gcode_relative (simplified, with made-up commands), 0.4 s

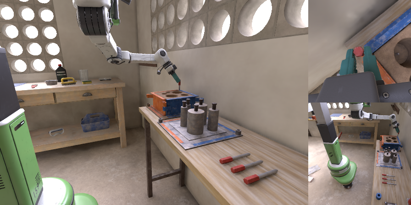R 880 273 178, 50 -28 -82, -50 -87 0, 17. Base. Camera 304 -742 335, 34 90 -27, 93 -36 -3

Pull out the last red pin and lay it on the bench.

G91 G1 X-2.5 Y-7.8 Z60.9 A0.1 B-0.2 C-0.2 S0.0
